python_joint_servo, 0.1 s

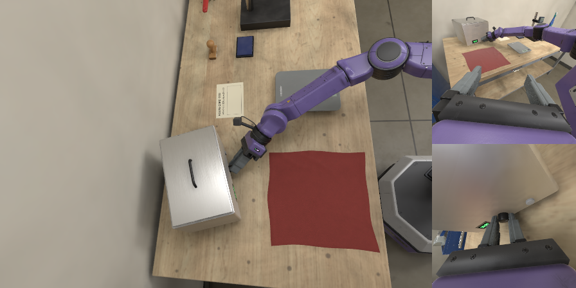R joints 72 67 93 51 133 21 -9, 687 -627 35, 88 -2 -47, -36 -68 -64, 23. L joints 124 65 68 143 121 17 -30, 351 -11 251, 17 -93 -32, -98 -16 -8, 94. Torso joints 752. Camera 777 -347 937, -10 -39 -92, -74 64 -19
right.servo_j([1.249, 1.172, 1.615, 0.898, 2.317, 0.374, -0.159])
right.gripper.move(0.023)
left.servo_j([2.163, 1.140, 1.195, 2.494, 2.115, 0.300, -0.518])
left.gripper.move(0.094)
torso.move(0.752)

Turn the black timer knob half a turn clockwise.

right.servo_j([1.158, 1.160, 1.737, 0.865, 2.450, 0.403, -0.274])
right.gripper.move(0.014)
left.servo_j([2.161, 1.143, 1.196, 2.495, 2.116, 0.302, -0.522])
